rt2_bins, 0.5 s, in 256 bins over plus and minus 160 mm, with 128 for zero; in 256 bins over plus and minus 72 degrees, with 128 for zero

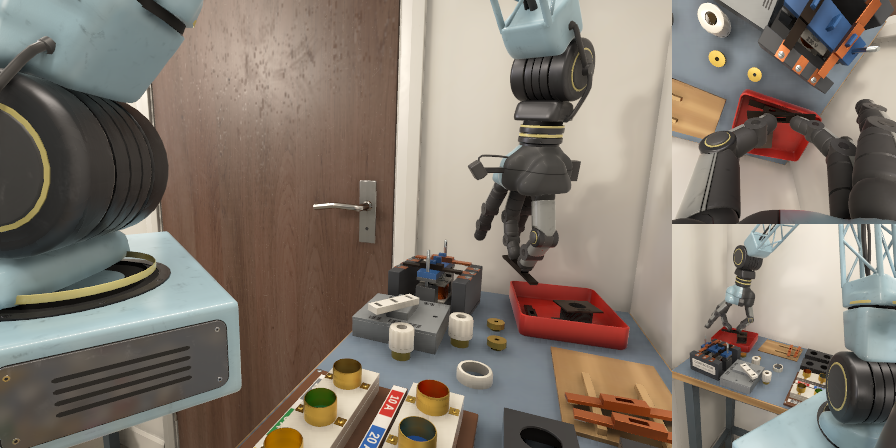R 667 -57 117, 8 12 -99, 54 83 14, 17, tips 0 -22 175, 30 101 174, 0 18 177, -30 95 177. Camera 88 -397 264, 53 83 -17, 84 -54 0

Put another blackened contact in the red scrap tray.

0 145 101 90 131 126 99 251 128 128 128 128 124 129 128 128 128 128 128 128
